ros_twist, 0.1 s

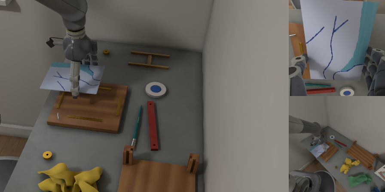R 461 -5 98, 3 -2 -100, 54 84 0, 146, tips 0 -87 176, 30 82 178, 0 83 178, -30 83 178. Base. Camera 212 -916 905, 35 63 -69, 90 -44 6

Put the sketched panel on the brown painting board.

twist: {linear: {x: 0.072, y: -0.189, z: -0.039}, angular: {x: -0.17, y: -0.23, z: -0.02}}
gripper: {position: 0.131}
thumb: {thumb_x: 0.000, thumb_y: 0.000, thumb_z: 0.000}
index: {index_x: 0.000, index_y: 0.000, index_z: 0.000}
middle: {middle_x: 0.000, middle_y: 0.000, middle_z: 0.000}
ring: {ring_x: 0.000, ring_y: 0.000, ring_z: 0.000}
cmd_vel: {linear: {x: 0.000, y: 0.000}, angular: {z: 0.00}}
